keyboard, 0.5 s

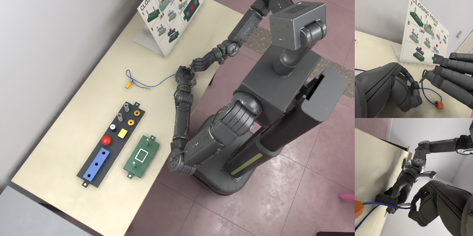R 157 1211 714, -94 33 10, -21 -30 -93, 0, tips 13 34 91, 16 43 92, 6 38 53, -9 36 47, -18 35 43. L 159 1263 719, 61 40 69, 77 -5 -64, 7, tips 15 -25 91, 15 -51 92, 5 -38 52, -9 -36 47, -18 -35 43. Base. Camera 1292, 7 94 35, 100 -8 0

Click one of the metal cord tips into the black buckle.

R> a3 r1 s2 L> x7
